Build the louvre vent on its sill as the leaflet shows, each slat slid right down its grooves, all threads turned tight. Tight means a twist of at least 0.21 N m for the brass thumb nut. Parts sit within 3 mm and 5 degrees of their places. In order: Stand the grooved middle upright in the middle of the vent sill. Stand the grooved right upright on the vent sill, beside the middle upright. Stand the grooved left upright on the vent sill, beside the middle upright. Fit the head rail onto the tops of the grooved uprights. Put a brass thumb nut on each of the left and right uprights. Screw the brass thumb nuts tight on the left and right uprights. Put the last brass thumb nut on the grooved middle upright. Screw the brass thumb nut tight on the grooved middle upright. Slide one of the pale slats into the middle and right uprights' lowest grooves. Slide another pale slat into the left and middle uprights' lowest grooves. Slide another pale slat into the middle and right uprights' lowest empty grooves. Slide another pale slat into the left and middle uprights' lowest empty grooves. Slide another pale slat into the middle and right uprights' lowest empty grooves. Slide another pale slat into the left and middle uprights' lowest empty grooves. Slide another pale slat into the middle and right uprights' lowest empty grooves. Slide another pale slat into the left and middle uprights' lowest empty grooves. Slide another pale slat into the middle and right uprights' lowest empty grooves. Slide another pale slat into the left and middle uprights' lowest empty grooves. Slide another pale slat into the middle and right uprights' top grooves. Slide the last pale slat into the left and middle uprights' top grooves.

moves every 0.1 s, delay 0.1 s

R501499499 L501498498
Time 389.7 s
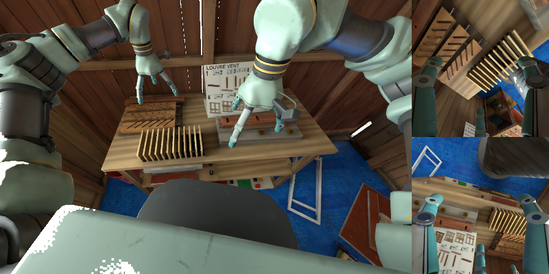C553 R529571315500600500401500516142t500418647i571541647m429541647e595531305 L447585375500600500599500484142t500582647i571459647m429459647e402537322

B503500498
B512500494
R501499499 L501499500 B524501488
B535501483
B542501479
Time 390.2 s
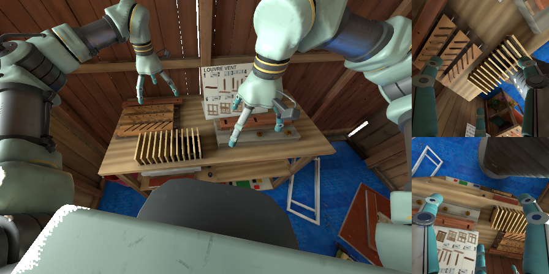C552 R529571316500600500401500516142t500418647i571541647m429541647e595531306 L448585377500600500599500484142t500582647i571459647m429459647e402537322

B545501477
B544501478
B538501481
B528500486
B515500492
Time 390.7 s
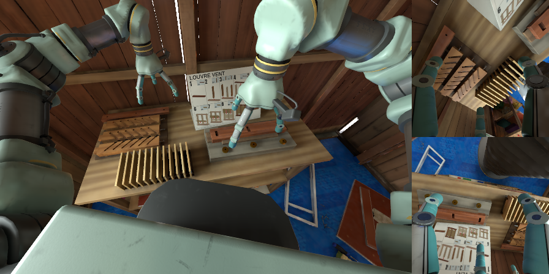C553 R529571315500600499401500516142t500418647i571541647m429541647e595531303 L447586375500600499599500484142t500582647i571459647m429459647e402536320

hold
hold
hold
hold
hold
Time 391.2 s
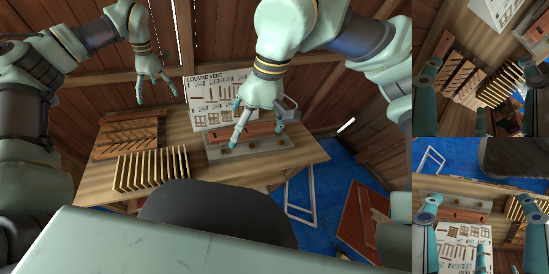C553 R529570315500600500401500516142t500418647i571541647m429541647e595531306 L447585375500600500599500484142t500582647i571459647m429459647e402536323

hold
hold
hold
hold
L493505496500496500500t500492500i493504500m507504500
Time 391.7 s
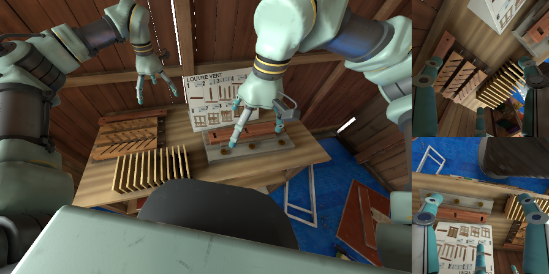C553 R529571315500600500401500516142t500418647i571541647m429541647e595531305 L447586375500600500599500484142t500582647i571459647m429459647e402537321

L484513495500490500500t500488500i489506500m511506500
R501500500 L471524492500479500500t500489500i490506500m510506500
L463529489500469500500t500492500i491505500m509505500
L458533487500460500500t500494500i490506500m510506500
L458533486500456500500t500495500i490506500m510506500
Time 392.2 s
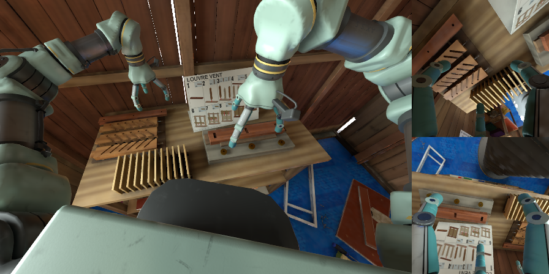C553 R529571315500600500401500516142t500418647i571541647m429541647e595531305 L437594372500600500599500512118t500568647i557467647m443467647e395542318

L460532487500454500500t500494500i492505500m508505500
L462531488500453501500t500493500i496502500m504502500
L463530489500452501500t500492500i498501500m502501500
L463529489500452501500t500497500i490505499m510505499
L462530488500452500500t500501500i499500500m501500500
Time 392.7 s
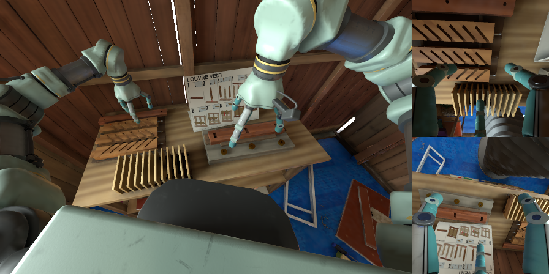C553 R529571315500600500401500516142t500418647i571541647m429541647e596531305 L421608368500600500572500569098t500558647i549472647m451472647e383553309

L461531487500452500500t500497500i496503500m504503500
L459532487501453500500t500498499i504498500m496498500
L458534487501455501500t500498500
L459534488500462501500
L464534489500470500500i502499500m498499500
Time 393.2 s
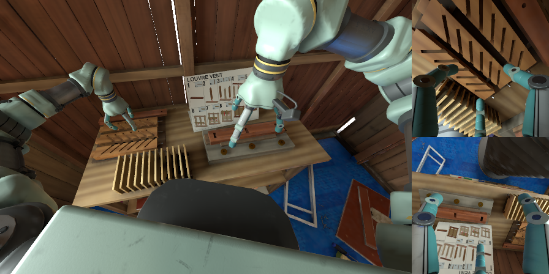C553 R529571315500600500401500516142t500418647i571541647m429541647e596531305 L401624363500600500500500600093t500556647i547473647m453473647e374561298

L476529492500483500500
L489524495
L498514498
hold
hold
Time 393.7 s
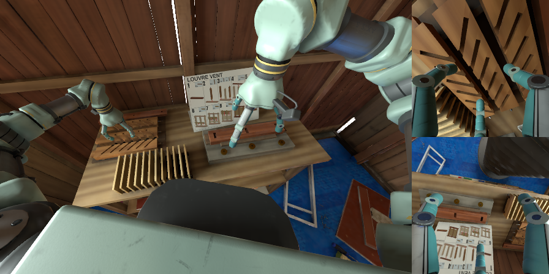C553 R529571315500600500401500516142t500418647i571541647m429541647e596531305 L393636360500600499480501598094t500556647i548472647m452473647e372566293

hold
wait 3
L501497499
L502496498
hold
hold
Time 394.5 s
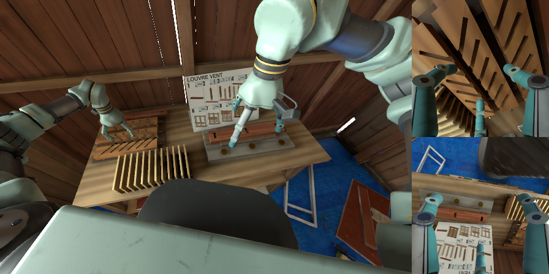C553 R529571315500600500401500516142t500418647i571541647m429541647e596531305 L393636360500600500480500598094t500556647i548472647m452473647e372566293

hold
L500507499501499500500
L500516500
L500522499
L500519500
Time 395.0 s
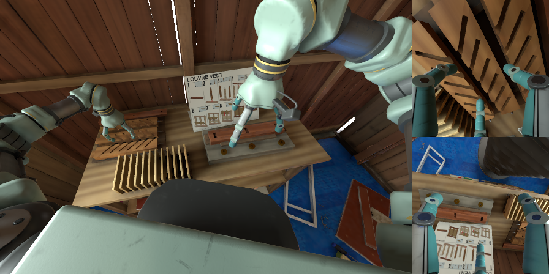C553 R529571315500600500401500516142t500418647i571541647m429541647e596531305 L393639360500600500479500598094t500556647i548472647m452473647e372567293

L500516499
L501514499
L501513498
L501511499
L500507499
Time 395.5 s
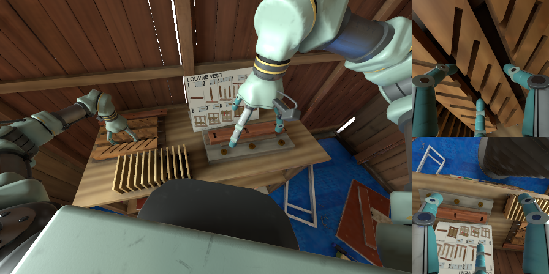C553 R529571315500600500401500516142t500418647i571541647m429541647e596531305 L393647360500600500479500598094t500556647i548473647m452473647e373571294

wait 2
L501498498m500499500
hold
Lt500487500i491505500
Lt500480501i485508500
Lt500483502i484508499
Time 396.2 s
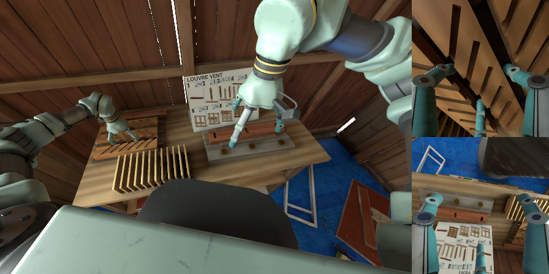C553 R529571315500600500401500516142t500418647i571541647m429541647e596531305 L392648360500600500479500598091t500553647i546474647m452473647e374572294

Lt500479499i486508499m515508500
Lt500476497i489511499
Li492511499m512509500
Li494512499m503508500
Li495513499m500508500
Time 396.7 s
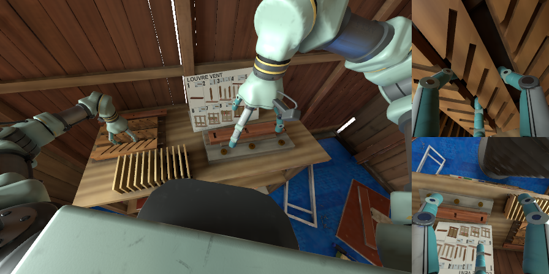C553 R529571315500600500401500516142t500418647i571541647m429541647e596531305 L392648361500600501479499598077t500543650i537473647m457472648e374572294

Li496513499m499508500
Li497512499m498508500
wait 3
L501489498
L503479498
L510467499500499499500
L520462499501499497500
L535459499501500494500
L547460499502501490500
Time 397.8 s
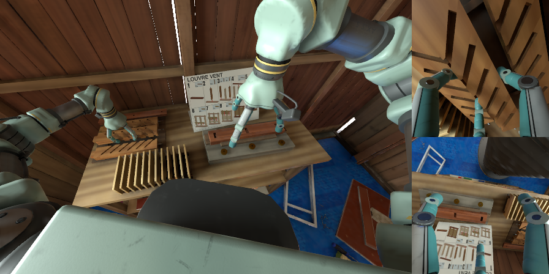C553 R529571315500600500401500516142t500418647i571541647m429541647e596531305 L394641360501600500479500598077t500542650i537472647m457471648e373568293

L554460500502500487500
L555461500503500486500
L555461500503500485500
L555461499503500483500
L555461499504500482500
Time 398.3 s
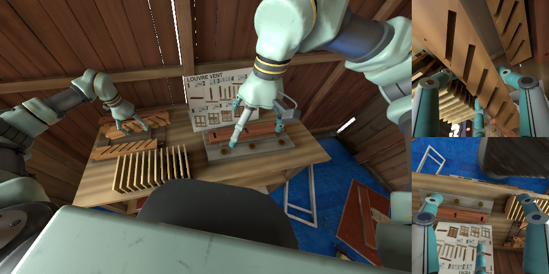C553 R529571315500600500401500516142t500418647i571541647m429541647e596531305 L418623361519598504479500598077t500542650i537472647m457471648e374566296

L555462498504500481500
L555462499504501480500
L555463499504500480500e511513510
L555463499504500479500
L556465499504500479500
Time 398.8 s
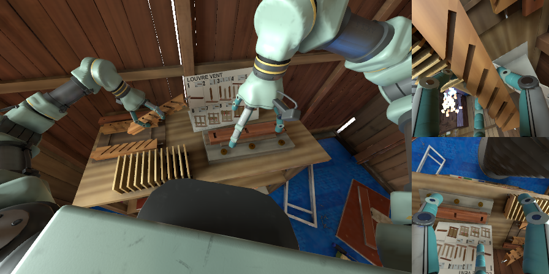C553 R529571315500600500401500516142t500418647i571541647m429541647e596531305 L443606361546588510479500598077t500542650i537472647m457471648e376568299

L557467499504500478500
L559470499505500478500
L562476498504500478500
L563480499505500479500
L565486499504500479500
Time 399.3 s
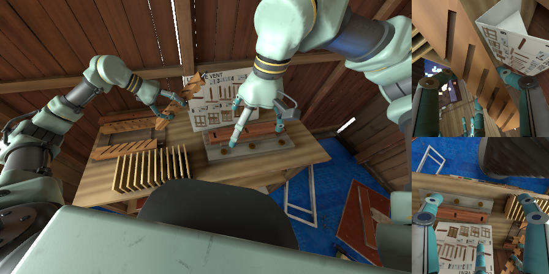C553 R529571315500600500401500516142t500418647i571541647m429541647e596531305 L469592362572568515479501598077t500542650i537472647m457471648e383576303

L565491499505500479500
L566496499504500479500
L566499499504500480500
L567501499504500481500
L567503499504500481500
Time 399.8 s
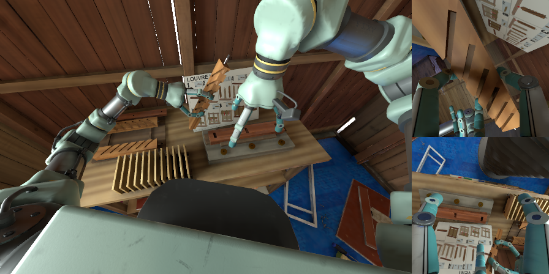C553 R529571315500600500401500516142t500418647i571541647m429541647e595531305 L499588362589541518480501598077t500542650i537472647m457471648e399593308

L567503499504500482500
L567503499504500483500
L567502499504500485500
L566503499503500486500
L563502499503499488500
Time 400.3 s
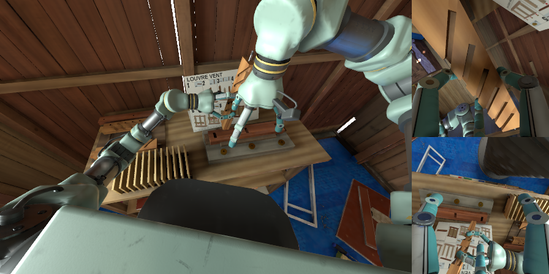C553 R529571315500600500401500516142t500418647i571541647m429541647e595531305 L526590363597517519481501598077t500542650i537472647m457471648e423609309

L556504498502499490500
L539508498502499493500
L521512499
L507510499
L501504499500500500500
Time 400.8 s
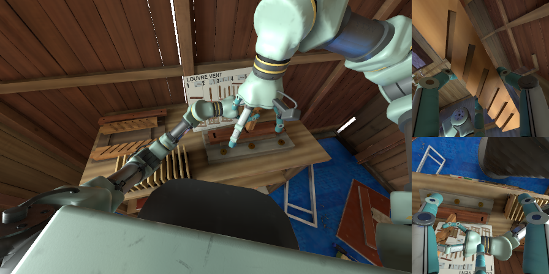C553 R529571315500600500401500516142t500418647i571541647m429541647e595531305 L550593363598500520480501598077t500542650i537472647m457471648e443616307

hold
hold
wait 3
L499498498
L498498498
hold
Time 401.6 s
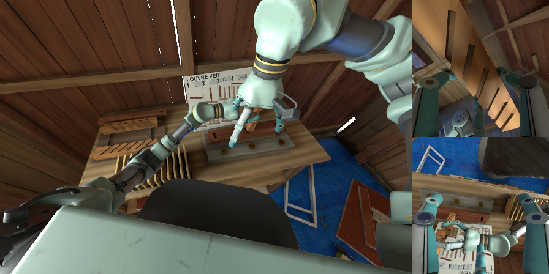C553 R529571315500600500401500516142t500418647i571541647m429541647e595531305 L551594363598500520480501598077t500542650i537472647m457471648e444616306

hold
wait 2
L499499499
L498501499
L498503500501499500500
L498504500
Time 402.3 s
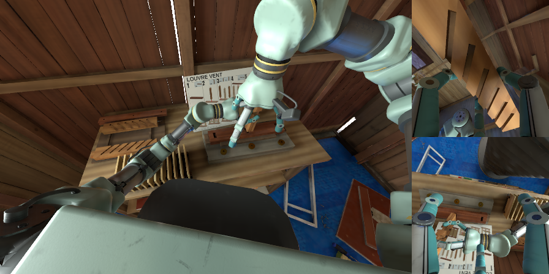C553 R529571315500600500401500516142t500418647i571541647m429541647e595531305 L551595363598500520480501598077t500542650i537472647m457471648e443616306

L499504499
L499504499
L500505498
L500505499
L500505498
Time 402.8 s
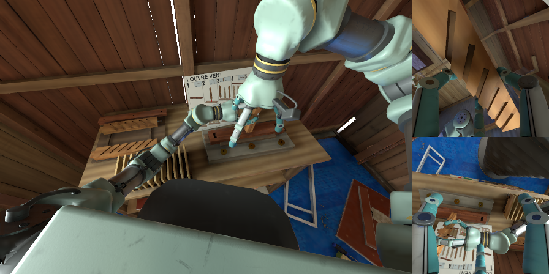C553 R529571315500600500401500516142t500418647i571541647m429541647e595531305 L550598364598500521479500598077t500542650i537472647m457471648e443618305

L499504499
L499504498
L499504499
L500504499
L499504499
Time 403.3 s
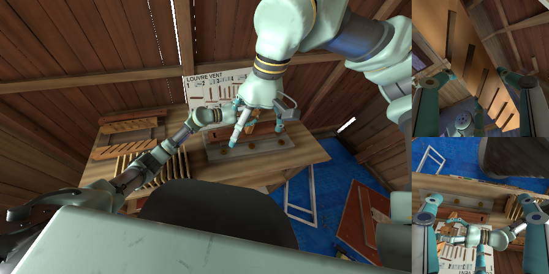C553 R529571315500600500401500516142t500418647i571541647m429541647e595531305 L550600363598500521479500598077t500542650i537472647m457471648e444619304

L499504498
L499504498
hold
hold
L500498499
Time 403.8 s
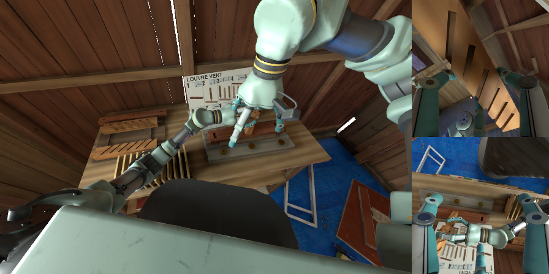C553 R529571315500600500401500516142t500418647i571541647m429541647e595531305 L550602364598499521479500598077t500542650i536472647m457471648e444619303

hold
hold
L499498498
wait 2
Lt500488498i497506500m500504500
L498499498t500498500i500501500m500501500
L489499496t500501500i501500500m499500500
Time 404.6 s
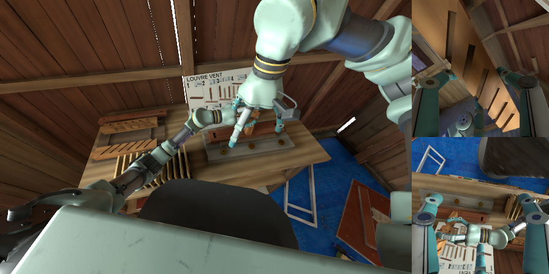C553 R529571315500600500401500516142t500418647i571541647m429541647e595531305 L550602364598500521479500598077t500542650i536471647m457471648e444619303

L477499494t500503500i503499500m497499500
L465499493t500503499i504499500m496498500
L457499493t500506498i507498500m493497500
L450502496499500502500t500515497i512497500m488495500
L444505500498500506500t500511497i509500499m491498499
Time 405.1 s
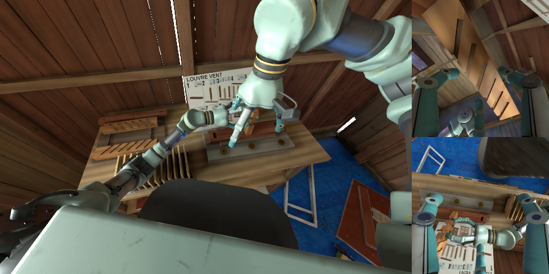C553 R529571315500600500401500516142t500418647i571541647m429541647e595531305 L540602362598500521479500598087t500547649i540470648m453469648e435620301

L439508504498500510500t500505499i504503499m496500499
L436508507497500513500m501503499
L435508508497501516500t500498500m504503500
L436508508496501518500i500501500m505504500
L437508508496501519500m505504500
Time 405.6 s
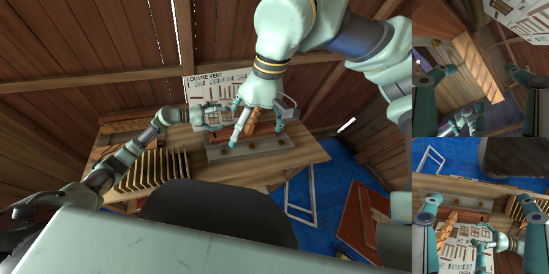C553 R529571315500600500401500516142t500418647i571541647m429541647e595531305 L513607363597516521479501598100t500557647i548471647m446469647e412614299

L438509508496500520500m504503500
L438509508496500521500
L437509509496500523500
L437509509495500523500
L437508509495500524500
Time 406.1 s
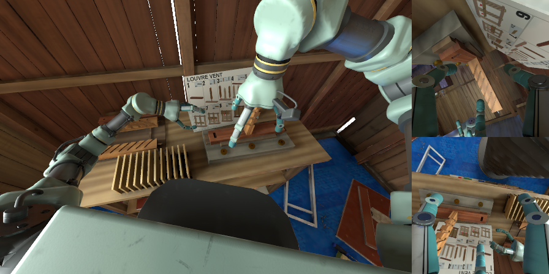C553 R529571315500600500401500516142t500418647i571541647m429541647e595531305 L485612367587546519479500598095t500556647i548472647m452472647e393597300

L438509508495500524500
L438508508495500525500
L439509508495500525500
L439509509495500525500
L439509508495500524500
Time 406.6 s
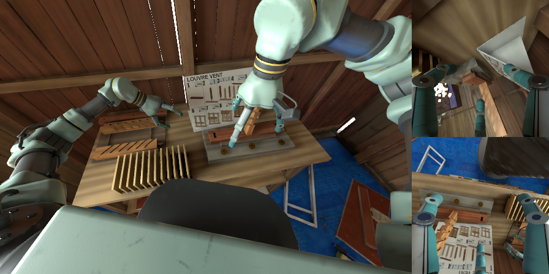C553 R529571315500600500401500516142t500418647i571541647m429541647e596531305 L456618372564575514479500598095t500556647i548472647m452472647e383580302

L439509508495500524500
L438509508495500523500
L439510509496501522500
L439510509496501521500
L439510509496500520500
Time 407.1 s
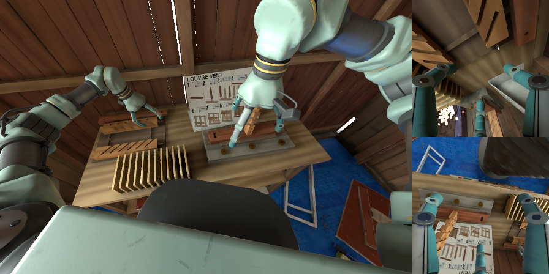C553 R529571315500600500401500516142t500418647i571541647m429541647e596531305 L427623375534594507479500598095t500556647i548472647m452472647e382569305

L439510508496500519500
L439510508497500518500
L441511507498500516500
L446512507498500513500
L463516504499500508500
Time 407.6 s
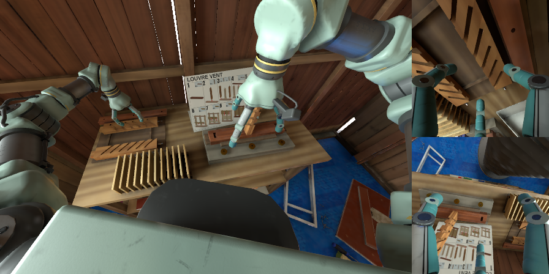C553 R529571315500600500401500516142t500418647i571541647m429541647e596531305 L398629379507600501479500598095t500556647i548472647m452472647e384564308

L481519502
L494515499
hold
hold
hold
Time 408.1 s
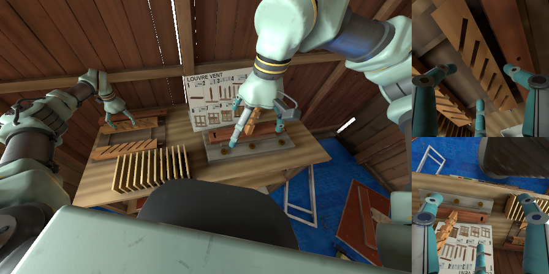C553 R529571315500600500401500516142t500418647i571541647m429541647e596531305 L388636381501600500479500598095t500556647i548472647m452472647e387566310

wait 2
L502498499
L503498499
hold
L502498498
hold
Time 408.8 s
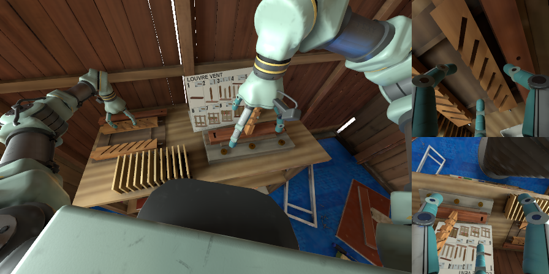C553 R529571315500600500401500516142t500418647i571541647m429541647e596531305 L388636381500600500479500598095t500556647i548472647m452472647e387566310

hold
hold
L501507498
L500515497500500501500
L501520497
L501517498
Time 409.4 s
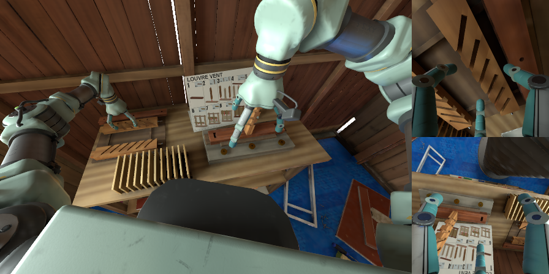C553 R529571315500600500401500516142t500418647i571541647m429541647e596531305 L388639381500600500479500598095t500556647i548472647m452472647e387568310

L501515498
L500513498500500500500
L501512498
L501511498
hold
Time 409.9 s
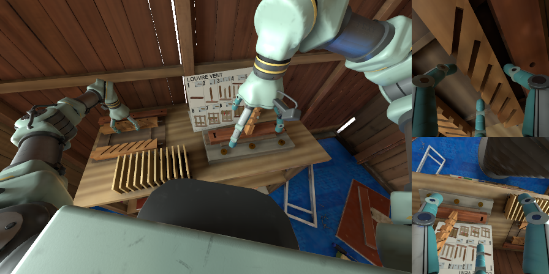C553 R529571315500600500401500516142t500418647i571541647m429541647e596531305 L388647380500600500479500598095t500556647i548472647m452472647e389572311

L501502498
hold
hold
Lt500479500i485509500m516509500
Lt500485503m515508500
Lt500479500i486508500m514508500
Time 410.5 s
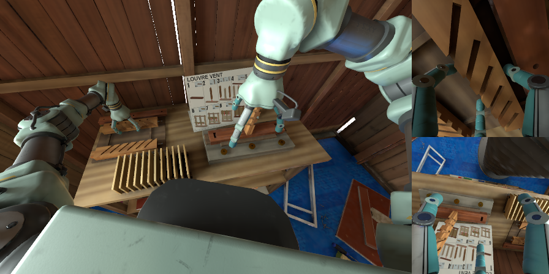C553 R529571315500600500401500516142t500418647i571541647m429541647e596531305 L388648380500600500479500598088t500552647i545474647m455474647e390573311

Lt500477498i487510499m513510499
Lt500475496i488513498m512512498
Li490515498m510513498
Li492515498m507514498
Li493515498m505513498
Li494514498
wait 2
R503499500501496504500t500508500i493496500m507496500 L501489498
R504500502502491509500t500512500i490494500m510494500 L502478497
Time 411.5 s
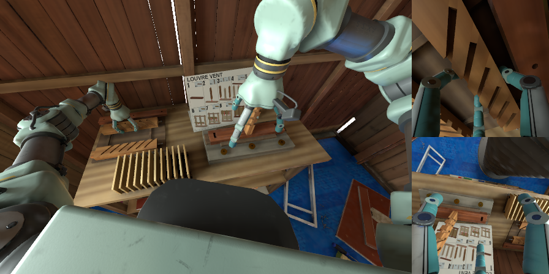C553 R529571315500600500401500516142t500418647i571541647m429541647e596531305 L388648381500600500479500598071t500545649i535475648m466475648e390573311

R507501502504484516500t500511500i490494500m510495500 L510467494
R508501502507479521500t500508499i491495499m509495499 L521462488
R509501501509476524500t500506500i492495500m508495500 L536462480e484489488
R508500502511476524500t500505500i497498500m503498500 L546463474
R506501502513476524500t500504500 L552466470
